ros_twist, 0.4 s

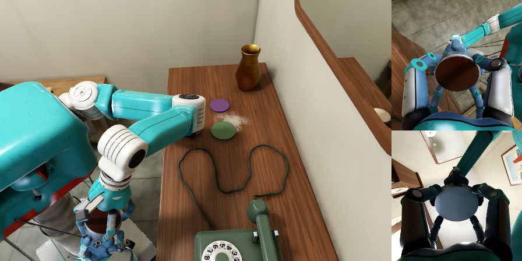R 397 86 102, 11 45 88, -93 -27 26, 81, tips 0 -46 123, 44 0 123, 0 49 123, -50 0 123. L 399 94 123, -12 -45 -89, -40 -79 45, 76, tips 0 46 123, 44 0 123, 0 -44 123, -45 0 123. Camera 742 74 688, -48 46 -74, 73 68 -5

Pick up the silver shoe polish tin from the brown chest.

right_twist: {linear: {x: 0.000, y: 0.000, z: 0.000}, angular: {x: 0.00, y: 0.00, z: 0.00}}
right_gripper: {position: 0.064}
right_thumb: {thumb_x: 0.000, thumb_y: 0.020, thumb_z: -0.002}
right_index: {index_x: -0.036, index_y: 0.000, index_z: -0.008}
right_middle: {middle_x: 0.000, middle_y: -0.036, middle_z: -0.003}
right_ring: {ring_x: 0.034, ring_y: 0.000, ring_z: -0.003}
left_twist: {linear: {x: -0.001, y: -0.001, z: 0.000}, angular: {x: 0.00, y: 0.00, z: 0.00}}
left_gripper: {position: 0.061}
left_thumb: {thumb_x: 0.000, thumb_y: 0.000, thumb_z: 0.000}
left_index: {index_x: 0.000, index_y: 0.000, index_z: 0.002}
left_middle: {middle_x: 0.000, middle_y: 0.000, middle_z: 0.000}
left_ring: {ring_x: 0.000, ring_y: 0.000, ring_z: 0.000}
